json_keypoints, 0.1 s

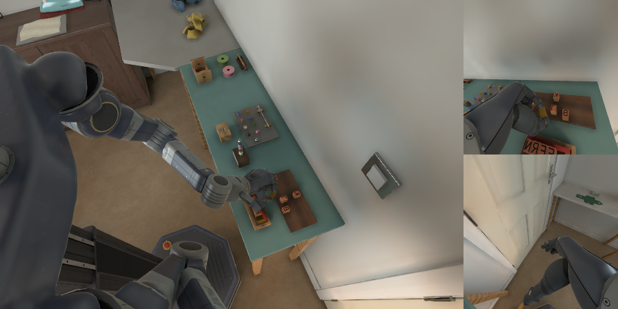R 345 -328 239, 41 27 -87, 19 -96 -20, 96, tips 15 -12 123, 21 106 124, 4 106 125, -13 107 122, -28 104 102. L 443 34 82, 31 -25 -92, -81 -57 -12, 8, tips 15 -29 124, 16 -61 125, 7 -44 64, -10 -41 57, -22 -40 52. Base. Camera 281 -225 855, 10 49 -86, 94 -32 -8
{"right": {"points": [295.9, -360.2, 344.2, 333.7, -272.6, 251.1, 356.0, -384.0, 227.6], "thumb": [14.9, -12.0, 123.1], "index": [21.1, 105.6, 124.2], "middle": [3.9, 106.3, 125.3], "ring": [-12.6, 106.7, 121.6], "little": [-28.2, 104.4, 102.2]}, "left": {"points": [405.4, 64.1, 191.5, 431.6, 25.7, 80.0, 454.3, 41.5, 83.4], "thumb": [15.1, -29.4, 124.3], "index": [15.8, -60.9, 125.0], "middle": [6.7, -43.6, 63.8], "ring": [-9.7, -41.0, 57.2], "little": [-21.6, -40.4, 52.0]}, "base": [0.0, 0.0, 0.000]}

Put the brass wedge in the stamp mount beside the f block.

{"right": {"points": [296.4, -360.3, 344.1, 334.2, -272.9, 250.9, 356.4, -384.3, 227.5]}, "left": {"points": [383.4, 49.7, 189.9, 405.6, 8.1, 79.1, 424.4, 14.3, 82.4], "thumb": [17.0, -45.4, 119.4], "index": [18.4, -45.4, 119.3], "middle": [6.6, -44.6, 62.3], "ring": [-9.8, -41.1, 57.1], "little": [-21.4, -40.8, 51.5]}, "base": [0.0, -0.1, 0.000]}
